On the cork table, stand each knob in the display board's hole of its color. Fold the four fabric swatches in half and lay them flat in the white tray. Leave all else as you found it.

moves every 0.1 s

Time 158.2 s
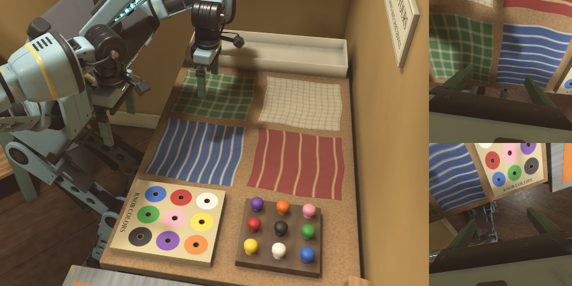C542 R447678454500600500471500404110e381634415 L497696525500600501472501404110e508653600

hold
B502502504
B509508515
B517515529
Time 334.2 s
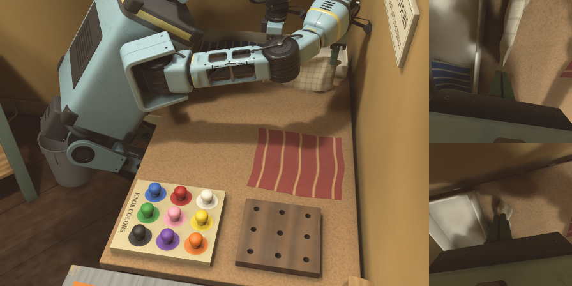C542 R598710569500600500482500402002e546669514 L549706581500600500483500402002e509663645

B501502500
B502503500
B502504500
B503505500
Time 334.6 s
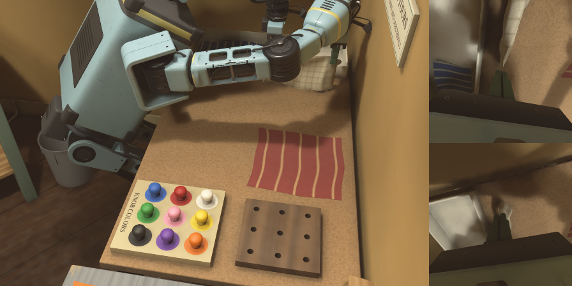C542 R598710570500600500482500402002e546669515 L550706582500600500483500402002e510663646

B503506500
B503506500
B503506500
B503507500
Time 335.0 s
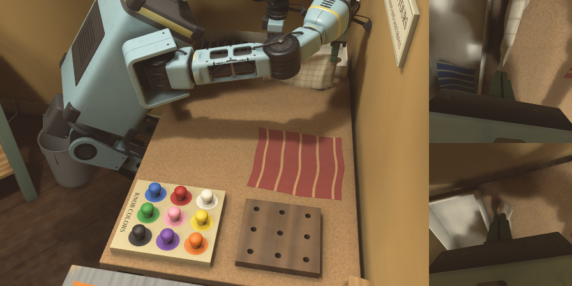C542 R599710573500600500482500402002e547669518 L550706585500600500483500402002e510663649

B504508500
B504508500
B504508500
B504509500
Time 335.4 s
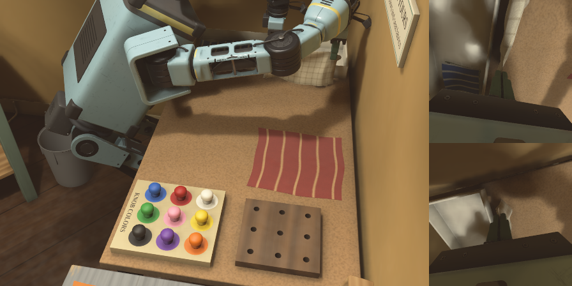C542 R599710577500600500482500402002e547669522 L551706589500600500483500402002e511663653

B505509500
B505509500
B505509500
B504510500
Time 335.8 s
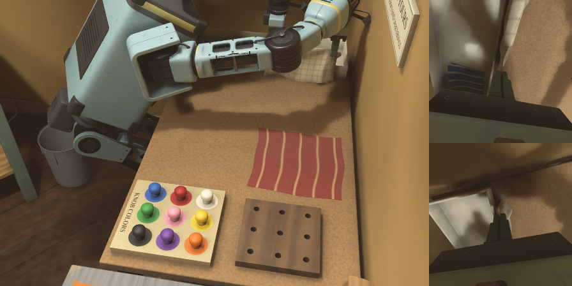C542 R600710582500600500482500402002e548669527 L552706594500600500483500402002e512663658

B504510500
B505509500
B505509500
B505509500
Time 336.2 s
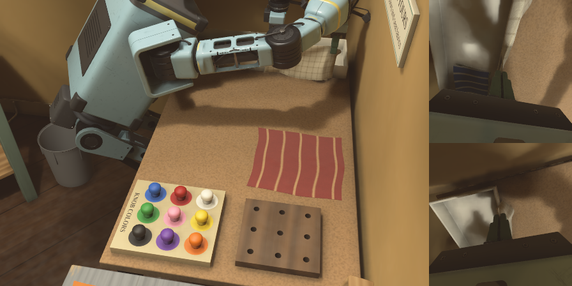C542 R601710586500600500482500402002e549669531 L553706598500600500483500402002e513663662

B504509500
B504508500
B504508500
B504507500
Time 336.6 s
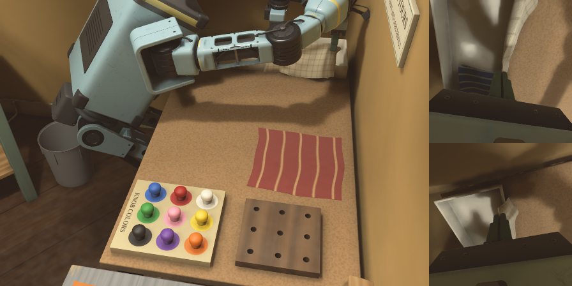C542 R602710590500600500482500402002e550669535 L553706602500600500483500402002e513663666

B503507500
B503506500
B503506500
B502505500
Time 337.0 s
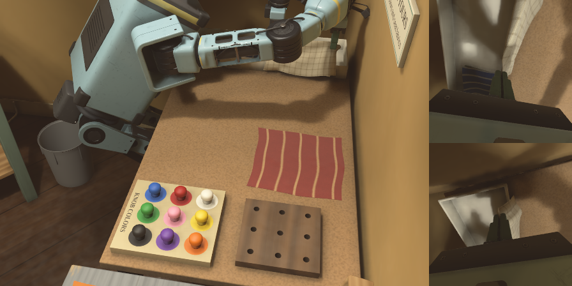C542 R602710593500600500482500402002e550669538 L554706605500600500483500402002e514663670

B502504500
B502503500
B501503500
hold
